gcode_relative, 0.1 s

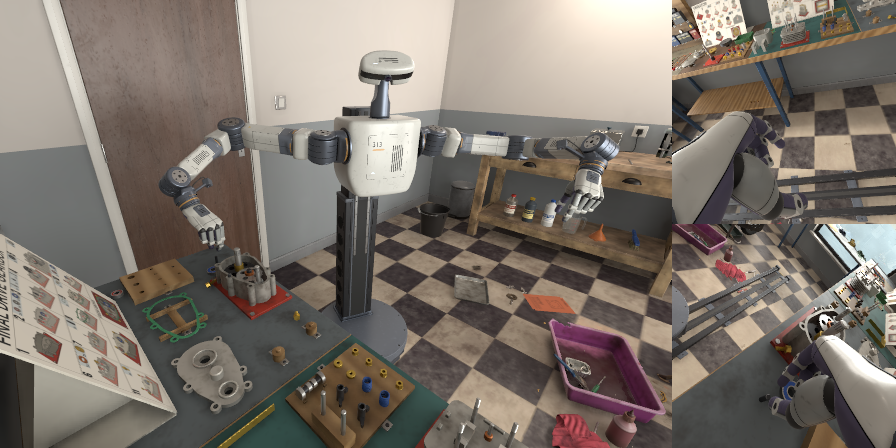R 178 -613 909, 0 0 -100, 74 68 0, 5, tips 15 32 125, 15 62 125, 6 43 74, -10 40 66, -21 39 60. L 533 380 1025, -19 -24 -95, -77 64 -1, 41, tips 15 -8 124, 15 -85 126, 7 -44 74, -10 -40 66, -22 -39 60. Base. Camera 1119 -567 1379, -85 32 -41, 35 94 1

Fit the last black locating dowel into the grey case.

T1 G91 G1 X0.1 Y-0.4 Z-6.5 A0.0 B0.0 C0.0 S6.6
T1 M100 (thumb) 0.0 -1.1 0.0
T1 M100 (index) 0.2 1.1 0.1
T2 G91 G1 X0.0 Y0.0 Z0.0 A0.0 B0.0 C0.0 S41.3
